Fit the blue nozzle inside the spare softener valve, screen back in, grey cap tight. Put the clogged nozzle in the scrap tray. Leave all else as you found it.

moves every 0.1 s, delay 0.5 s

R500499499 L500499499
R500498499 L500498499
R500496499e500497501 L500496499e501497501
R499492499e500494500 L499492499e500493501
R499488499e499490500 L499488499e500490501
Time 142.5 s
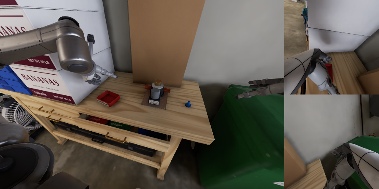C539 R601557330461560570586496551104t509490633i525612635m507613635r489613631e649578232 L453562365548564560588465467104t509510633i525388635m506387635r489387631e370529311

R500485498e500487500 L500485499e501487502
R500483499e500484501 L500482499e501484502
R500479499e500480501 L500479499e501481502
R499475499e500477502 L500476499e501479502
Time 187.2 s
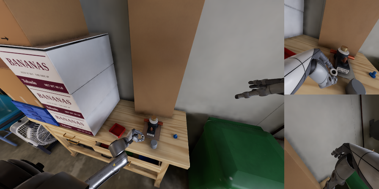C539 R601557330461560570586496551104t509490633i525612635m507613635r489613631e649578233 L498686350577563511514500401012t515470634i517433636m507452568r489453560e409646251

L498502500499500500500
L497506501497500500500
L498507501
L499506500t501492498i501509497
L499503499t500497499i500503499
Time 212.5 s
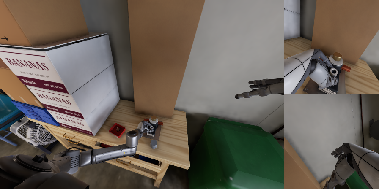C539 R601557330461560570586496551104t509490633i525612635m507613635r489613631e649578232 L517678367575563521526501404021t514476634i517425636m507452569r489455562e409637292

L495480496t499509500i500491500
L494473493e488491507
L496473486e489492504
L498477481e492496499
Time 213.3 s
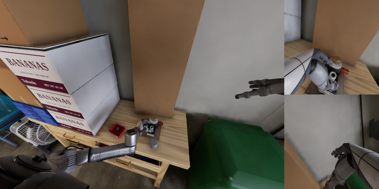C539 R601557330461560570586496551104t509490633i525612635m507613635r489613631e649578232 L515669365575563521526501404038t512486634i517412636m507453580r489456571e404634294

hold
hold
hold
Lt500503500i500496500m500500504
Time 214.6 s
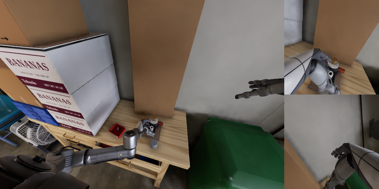C539 R601557330461560570586496551104t509490633i525612635m507613635r489613631e649578232 L515664358575563521526501403090t509507634i523390636m504411634r489456571e402634293

L502500499502500505500e507504500
L504501499503501510500e515509498
L507502498503501515500e523513496
L508503495503502520500e530515495
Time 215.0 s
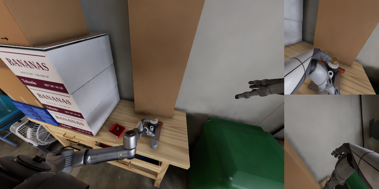C539 R601557330461560570586496551104t509490633i525612635m507613635r489613631e649578232 L515664358575563521526501403104t509510633i526388635m507388635r489456571e402634293

L509503491502504524500e535516493
L509503487499506527500e539517491
L508504483497509528500e542516491
L507503479495511528500e541513490
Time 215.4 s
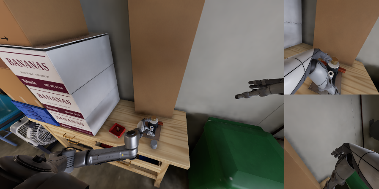C539 R601557330461560570586496551104t509490633i525612635m507613635r489613631e649578232 L517664358568570522525507403104t509510633i526388635m507388635r489456571e408637291

L505501476493512525500e539510490
L504499477492513522500e535507491
L503499480492512518500e530505493
L501498484494509513500e522503496
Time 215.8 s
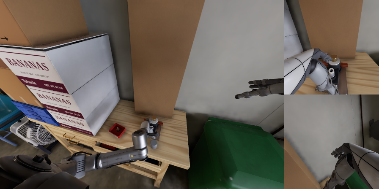C539 R601557330461560570586496551104t509490633i525612635m507613635r489613631e649578232 L519667354541589519514514402104t509510633i526388635m507388635r489456571e423644287

L500498490497505507500e513502498
L499499496499502503500e506500500
Le503499501
hold
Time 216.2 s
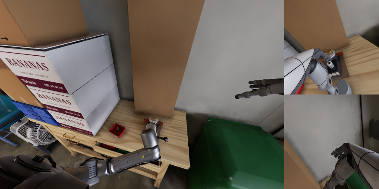C539 R601557330461560570586496551104t509490633i525612635m507613635r489613631e648578232 L520668344509599505492506400104t509510633i526388635m507388635r489456571e437648283

hold
L499503499t501496501i500504501m500502500
L499508499t501493501i500508501m500505500
L499513500t501491500i500510500m500509500
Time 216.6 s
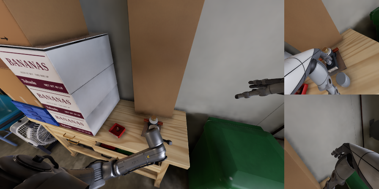C539 R601557330461560570586496551104t509490633i525612635m507613635r489613631e648578233 L520668341500600500485500401104t509510633i526388635m507388635r489456571e440648282

L499515500500501499500t502490500i500510500m500510500
L498518499t502490500i500509500m500510500
L498520499t501495500i500505500m500510500
L498520500t501495500i500504500m500505500
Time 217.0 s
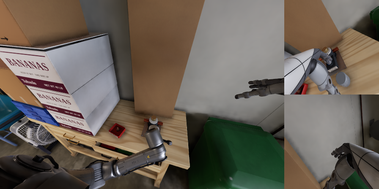C539 R601557330461560570586496551104t509490633i525612635m507613635r489613631e648578232 L520670341500600500485500401099t509506634i526392636m507390635r489456571e440648282

L499518500t501496500i500504500m500505500
L499516499t501496500i500505500m500505500
L499515499t501496500i500505500m500505500e497500501
L499512499t501496500i500505500m500505500
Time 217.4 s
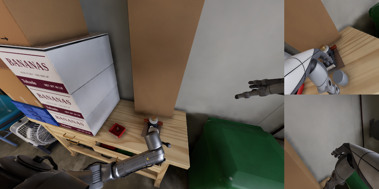C539 R601557330461560570586496551104t509490633i525612635m507613635r489613631e649578232 L520678341500600500484500401075t511494634i526404636m507403635r489456571e438649279

L498509499t501496500i500505500m500505500
L499505499t501496500i500505500m500505500
Lt501496500i500505500m500505500
Lt501496500i500505500m500505500
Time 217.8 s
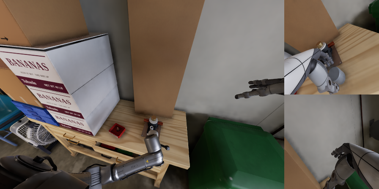C539 R601557330461560570586496551104t509490633i525612635m507613635r489613631e648578233 L520685341500600500484500401064t512490634i526410636m507410635r489456571e437649278

Lt501496500i500505500m500505500
Lt501496500i500505500m500505500
Lt500501500i500506500m500501500
Lt501488499i499506499m500505499r500500499
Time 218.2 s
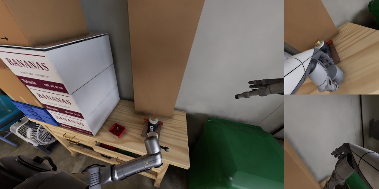C539 R601557330461560570586496551104t509490633i525612635m507613635r489613631e649578232 L520688341500600500484500401052t513485634i526416636m507416635r489456571e437649278

Lt502473494i499511497m500511496r500500497
Lt504462489i498515495m499516494
Lt503465490i498516496r500500497
L499498500t503464489i498519495m499518494r500500497
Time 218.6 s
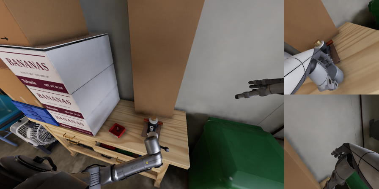C539 R601557330461560570586496551104t509490633i525612635m507613635r489613631e649578232 L520688341500600500484500401046t513483634i526421636m507420636r489456571e437649278

L499491500t503465489m500518494r500500497
L499482500500499500500t503465489r500499497
L498469505500494500500t503465489r500499497e508496516
L497459512500487500500t503465489r500499497e514493526
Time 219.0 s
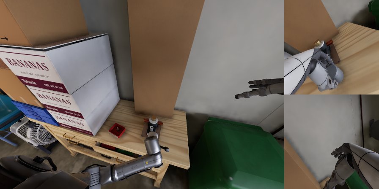C539 R601557330461560570586496551104t509490633i525612635m507613635r489613631e649578232 L520688341500600500484500401042t514480634i526421635m506421635r489456568e437649278

L497454520500479500500t503465489r500499497e529493525
L497457527499472500500t503465489e543493520
L497471535499464500500t503465489r500499499e552490518
L496486539500459501500t503465489e555486518
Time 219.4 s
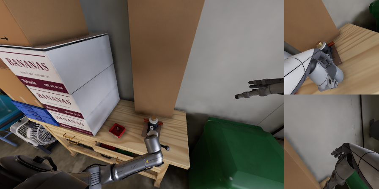C539 R601557330461560570586496551104t509490633i525612635m507613635r489613631e649578233 L520681342500600500488500401042t514480634i527422635m507421635r489455563e438648280

L496495537501461501500t503465489e549484518
L496499530501467501500t503465489e539484518
L496503520501478501500t503465489e524487515
L497505510501488501500t503465489e510492510
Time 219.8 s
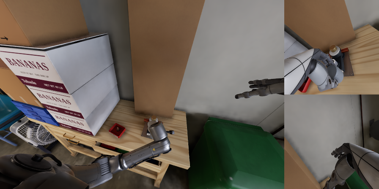C539 R601557330461560570586496551104t509490633i525612635m507613635r489613631e649578232 L519665353502600499527499404042t514480634i527422635m507421635r489454561e453645289

L498504503t503465489e503496506
L499501500500499500500t503465489
Lt503465489
L499499500t503465489
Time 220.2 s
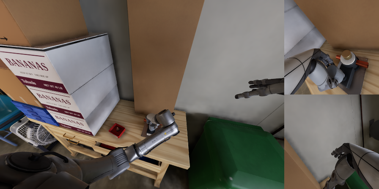C539 R601557330461560570586496551104t509490633i525612635m507613635r489613631e648578232 L518664366500600500568499427042t514480634i527422635m507421635r489454560e468640295

Lt503465489
Lt503465489
L498499500t503465489
Lt503465489
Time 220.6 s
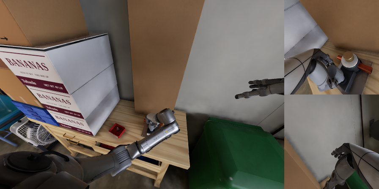C539 R601557330461560570586496551104t509490633i525612635m507613635r489613631e648578232 L518666367500600500571500430042t514480634i527422635m507421635r489454560e469639296

Lt503465489
L498499499t503465489
Lt503465489i497519495
Lt503465489
L499502499500499499500t503465489
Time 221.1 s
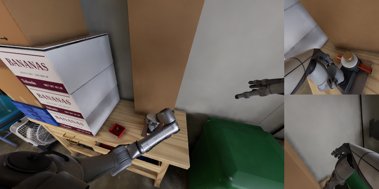C539 R601557330461560570586496551104t509490633i525612635m507613635r489613631e648578232 L518666367500600500571500430042t514480634i527422635m507421635r489454560e469639296

L498506499500497500500t503465489
L498511498500493500500t503465489e504498501
L499516499500489500500t503465489e505496504
L499516499500489500500t503465489e504496506
L499513499500493500500t503465489e501497506
L499510500t503465489e498498505
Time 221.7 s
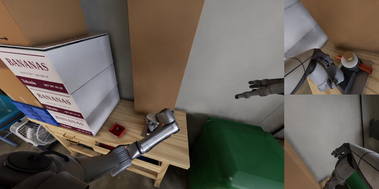C539 R601557330461560570586496551104t509490633i525612635m507613635r489613631e648578232 L517667367500600500573500431042t514480634i526421635m507421635r489454560e469639296

L499508500t503465489e497498505
L498505499t503465489e497498504
L498502499500500499500t503465489
Lt503465489
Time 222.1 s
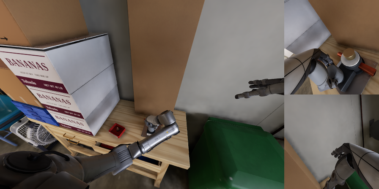C539 R601557330461560570586496551104t509490633i525612635m507613635r489613631e648578232 L517674367500600500581500442042t514480634i526421635m507421635r489454560e470638297

Lt503465489
L499502499500500500500t503465489
L499502499500506500500t503465489
L498502499500517500500t503465489
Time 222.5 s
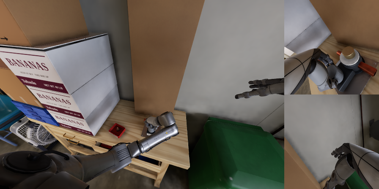C539 R601557330461560570586496551104t509490633i525612635m507613635r489613631e648578232 L518676367500600500582500442042t514480634i526421635m507421635r489454560e469638299

L498501499500531500500t503465489
L498501500500545500500t503465489e448506508
L498501500499553499500t503465489
L498501499499556499500t503464490e434493516
L498501499500556499500t503464490m500517495
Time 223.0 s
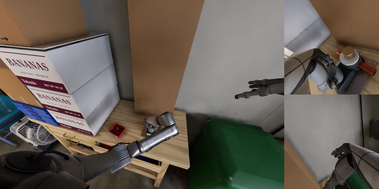C539 R601557330461560570586496551104t509490633i525612635m507613635r489613631e648578233 L517676367500600500578500437042t514479634i526421635m507421635r489454560e465639299

L498501499500556499500t503464490e439477524
L498501499500556499500t503464490
L498501499500556499500t502464489
L498501499499556499500t503464489
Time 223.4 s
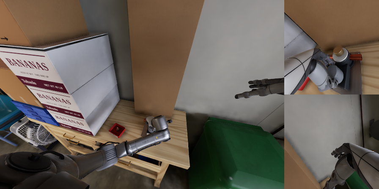C539 R601557330461560570586496551104t509490633i525612635m507613635r489613631e649578233 L518676367500600500523500403042t514480634i526422635m507421635r489454560e442639303

L498501499499556499500t502464489
L498501499499554499500t502464489
L498501499499550499500t502464489
L497501500499547500500t502464489
